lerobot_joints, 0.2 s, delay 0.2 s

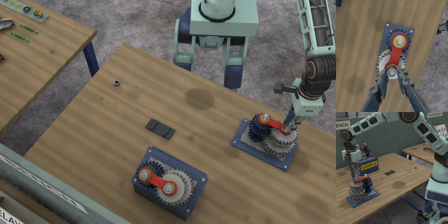R joints -39 39 -25 80 18 64 99, 554 226 191, 0 0 -100, -100 -5 0, 23. Torso joints 381. Base. Camera 1111 -132 1131, -52 -3 -85, -6 100 0
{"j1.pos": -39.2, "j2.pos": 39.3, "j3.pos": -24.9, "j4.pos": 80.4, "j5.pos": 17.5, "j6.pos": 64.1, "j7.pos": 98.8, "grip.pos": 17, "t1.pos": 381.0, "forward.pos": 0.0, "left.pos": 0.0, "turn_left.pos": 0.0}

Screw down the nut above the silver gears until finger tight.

{"j1.pos": -39.2, "j2.pos": 39.3, "j3.pos": -24.9, "j4.pos": 80.6, "j5.pos": 17.5, "j6.pos": 64.0, "j7.pos": 98.8, "grip.pos": 26, "t1.pos": 380.9, "forward.pos": 0.0, "left.pos": 0.1, "turn_left.pos": 0.0}
